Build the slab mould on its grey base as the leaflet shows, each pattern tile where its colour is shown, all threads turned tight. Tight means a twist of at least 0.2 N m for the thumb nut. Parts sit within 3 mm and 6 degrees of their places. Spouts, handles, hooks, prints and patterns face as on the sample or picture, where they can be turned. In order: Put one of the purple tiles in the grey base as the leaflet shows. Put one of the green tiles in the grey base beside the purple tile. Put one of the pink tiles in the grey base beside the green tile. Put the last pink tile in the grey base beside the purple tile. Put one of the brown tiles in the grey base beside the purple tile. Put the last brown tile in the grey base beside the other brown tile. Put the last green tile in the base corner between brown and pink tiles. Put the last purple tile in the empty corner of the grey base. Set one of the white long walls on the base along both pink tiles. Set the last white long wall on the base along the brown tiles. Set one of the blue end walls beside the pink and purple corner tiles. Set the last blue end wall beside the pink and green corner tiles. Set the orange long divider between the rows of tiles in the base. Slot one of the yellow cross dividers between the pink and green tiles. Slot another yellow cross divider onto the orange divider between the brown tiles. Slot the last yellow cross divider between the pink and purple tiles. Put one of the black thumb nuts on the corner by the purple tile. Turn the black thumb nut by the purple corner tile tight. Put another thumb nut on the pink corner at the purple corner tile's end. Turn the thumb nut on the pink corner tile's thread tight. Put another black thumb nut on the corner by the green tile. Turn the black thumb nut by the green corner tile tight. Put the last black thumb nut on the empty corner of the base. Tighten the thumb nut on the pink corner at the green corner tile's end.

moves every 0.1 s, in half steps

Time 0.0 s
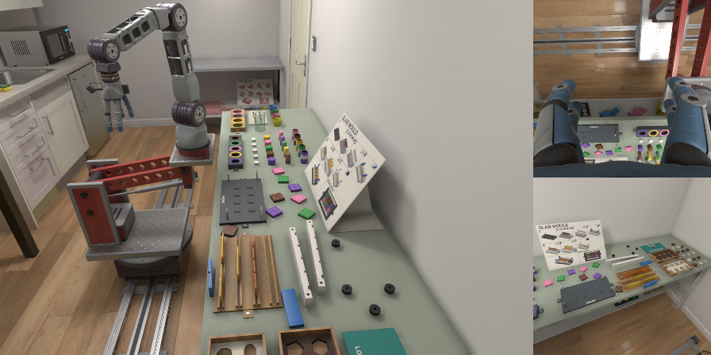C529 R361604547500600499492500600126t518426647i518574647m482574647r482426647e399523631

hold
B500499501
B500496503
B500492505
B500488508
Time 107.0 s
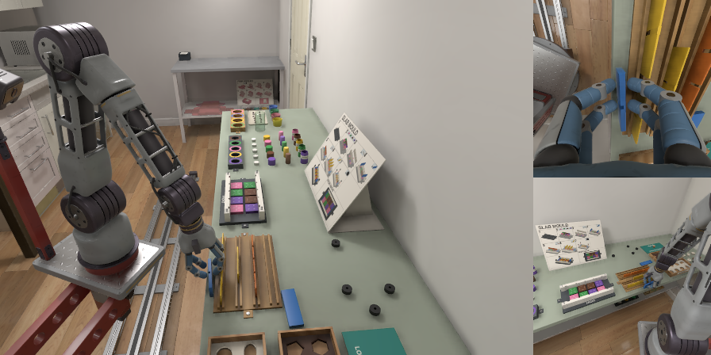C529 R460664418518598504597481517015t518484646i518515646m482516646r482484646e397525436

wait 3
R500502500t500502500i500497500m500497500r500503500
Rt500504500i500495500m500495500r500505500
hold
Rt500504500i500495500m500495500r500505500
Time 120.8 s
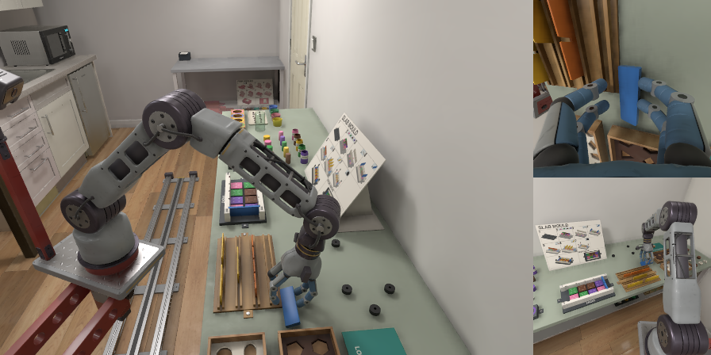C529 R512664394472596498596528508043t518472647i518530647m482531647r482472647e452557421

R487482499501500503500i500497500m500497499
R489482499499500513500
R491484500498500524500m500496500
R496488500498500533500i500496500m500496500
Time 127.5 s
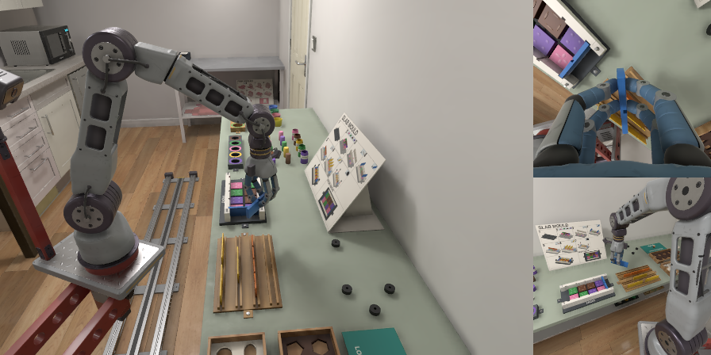C529 R495637465501600500577499437004t518490646i518509646m482511646r482491646e412529451

R476500615502536501500
R476500615500536500500
R476500615502536501500
R475500616502536501500
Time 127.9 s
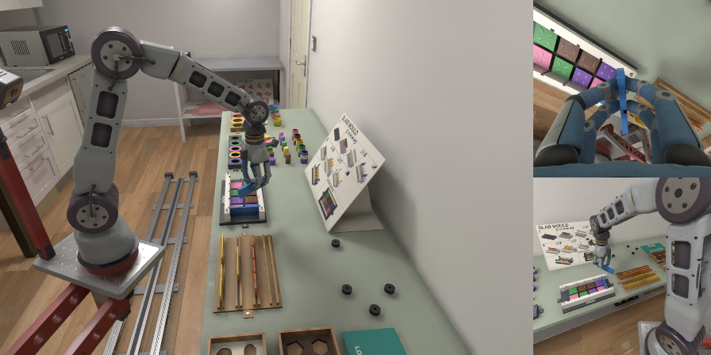C529 R491637486501600500561499421004t518490646i518509646m482511646r482491646e412530459

R476502615503536499500
R475506616501536498500
R476508615500536500500
R475514616502536501500
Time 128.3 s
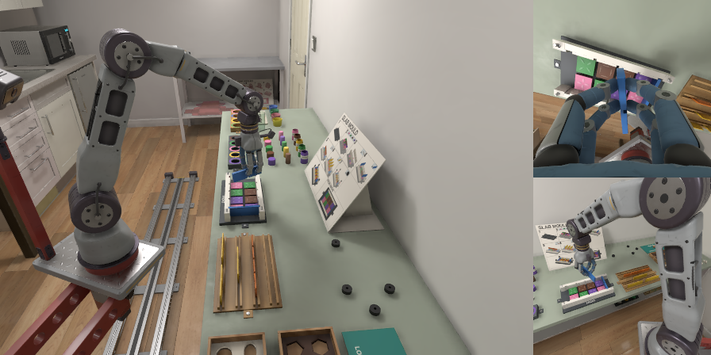C529 R485638512501600500537500407004t518490646i518509646m482511646r482491646e413532468

R477518613502536501500
R477532608500534500500
R477544599500532500500
R484550571503522499500
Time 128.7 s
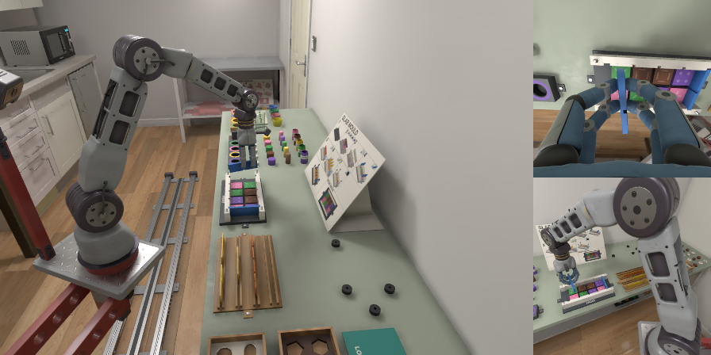C529 R480644535501600500514500401004t518490646i518509646m482511646r482491646e417537480

R492546539503512499500
R498530512
R498514504500502500500
hold
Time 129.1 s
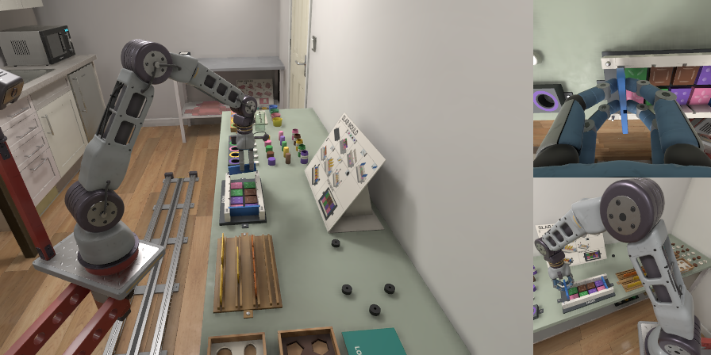C529 R479650540501600500508500400004t518490646i518509646m482511646r482491646e419540484

hold
R501498498
hold
hold
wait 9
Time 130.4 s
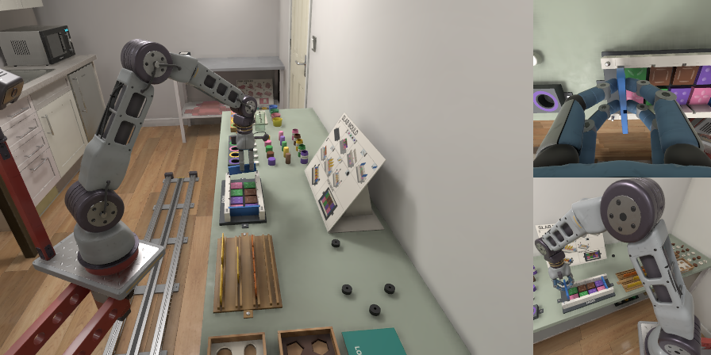C529 R479650540501600500508500400004t518490646i518509646m482511646r482491646e419540484

R501504503497504494500
R500510504495510488500
R498514504
R499514502t500518491r500529482
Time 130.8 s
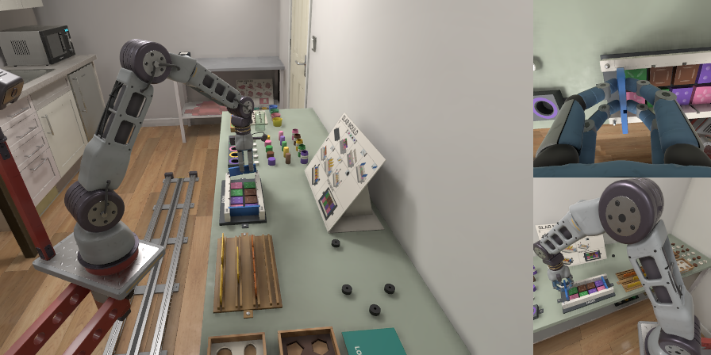C529 R479652540506600498504498400004t518490646i518509646m482511646r482491646e418540485

R498510499
R496506500
R496504498498500504500
R500508500499500506500
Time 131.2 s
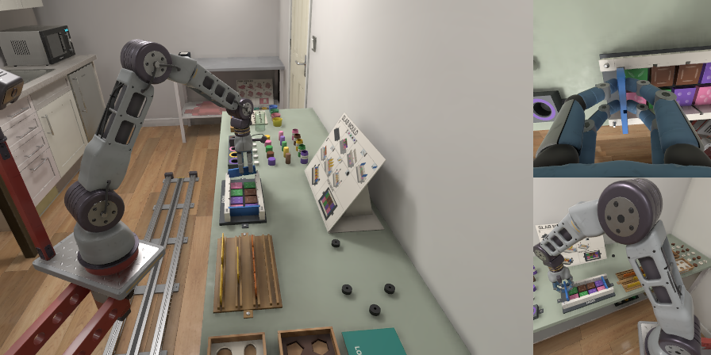C529 R479653540506600498504498400004t518490646i518509646m482511646r482491646e418540486

R504514500500500509500
R506520501501500507500
R504524500500500504500
R500528500
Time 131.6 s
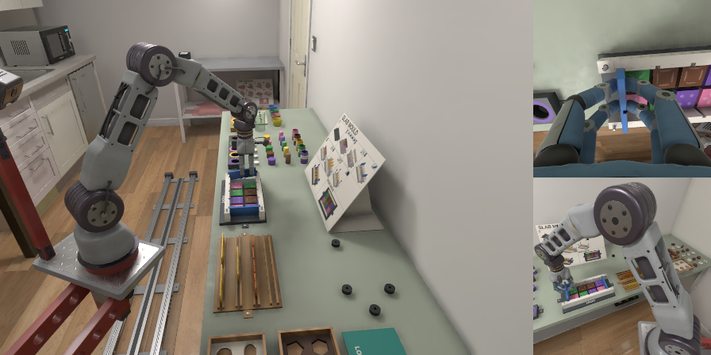C529 R479656540502600498504498400003t518490645i518509646m482511646r482491646e421542487

R500538500
R501544498t500519491r500528484
hold
R501526498
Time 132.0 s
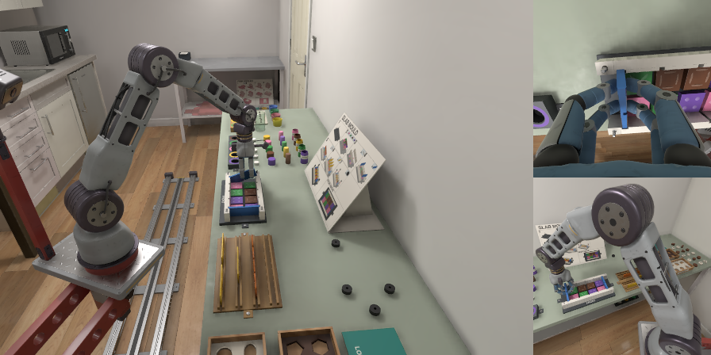C529 R479659540502600498504498400003t518490645i518509645m482511646r482492646e422543488

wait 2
R501504498
R501482498
R501462498
R500452500
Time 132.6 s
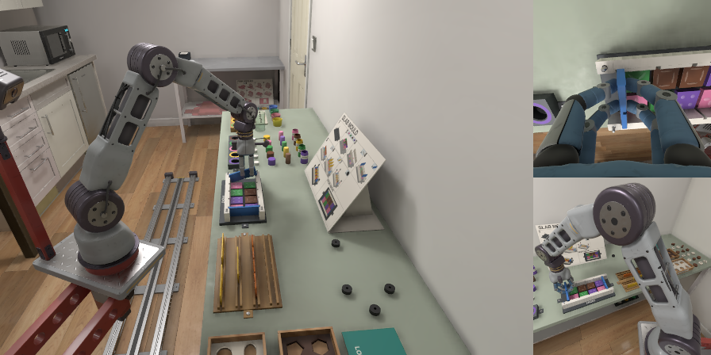C529 R480655540501600498504498400004t518490646i518510646m482511646r482491646e421542487

R500466500
R500486500
hold
hold
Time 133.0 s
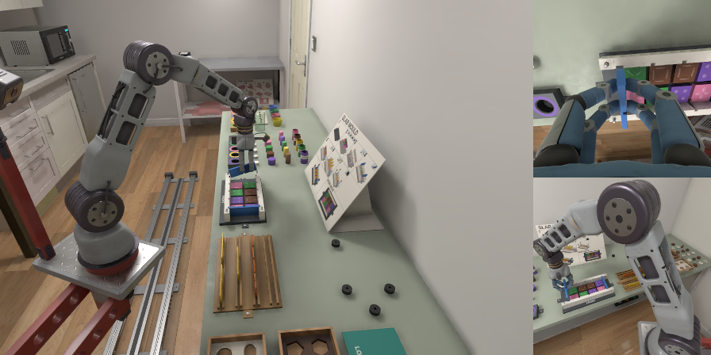C529 R479651540501600498504498400004t518490646i518510646m482511646r482491646e420541486

hold
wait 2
R502504501500500512500
R504508502500500525500
R508512502499500531500
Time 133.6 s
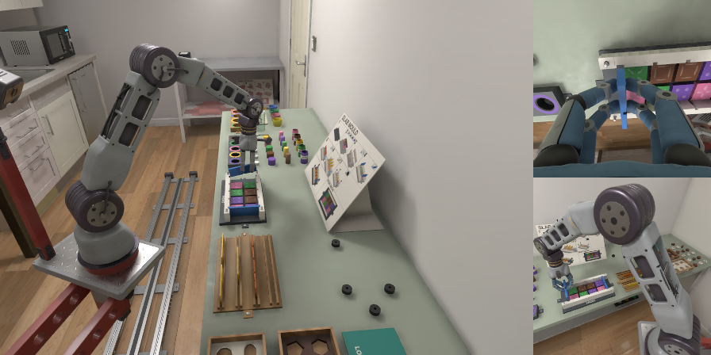C529 R479652540493600498504498400004t518490646i518510646m482511646r482491646e423543487

R506512501500500530500
R503514499500500521500
R501514498
R496510500
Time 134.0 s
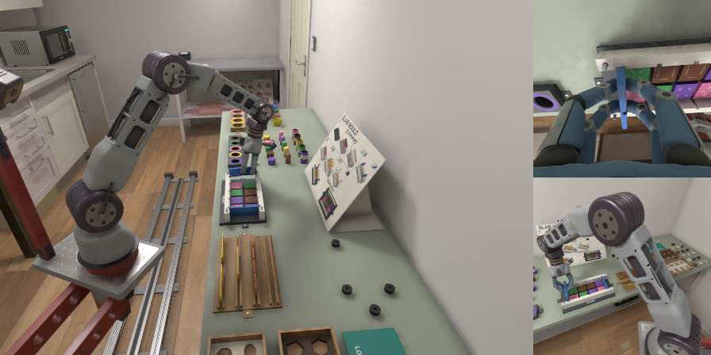C529 R480655540479598497504498400004t518490646i518510646m482511646r482491646e429548489

R494508499
R496506500500500504500
R502508501499500506500i500471484
R506516501500500509500
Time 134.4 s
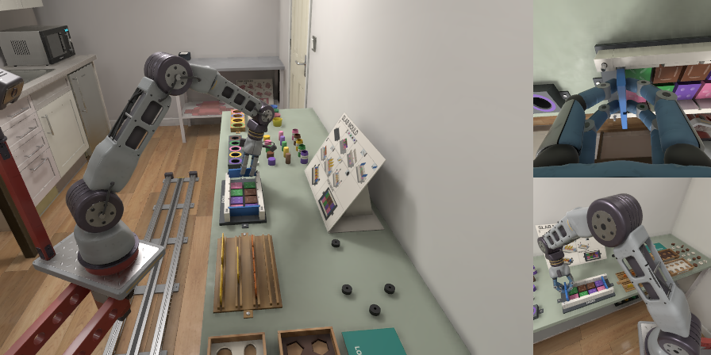C529 R479656540476597497505498400004t518490646i518510646m482511646r482491646e430549490

R504520500
R504524500500500504500
R500526500
R500530500
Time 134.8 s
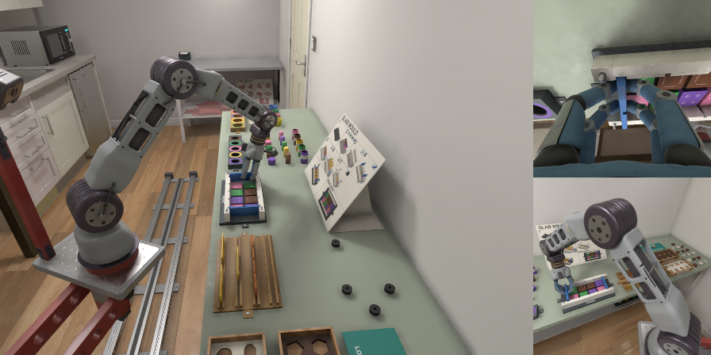C529 R480661540473596497505498400004t518490646i518510646m482511646r482491646e434552491

R500526500
R500518500
R500516500
hold
